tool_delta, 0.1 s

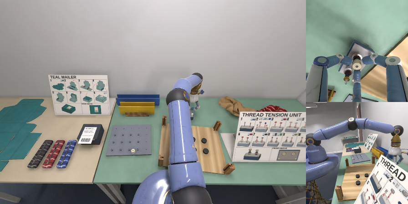R 261 710 675, 1 100 -1, -3 -1 -100, 28, tips 0 -22 132, 20 11 133, -19 12 132. Base. Camera 788, 0 69 72, 100 0 0

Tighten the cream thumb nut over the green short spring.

R500500500500499453501t500499501i500500500m501500500
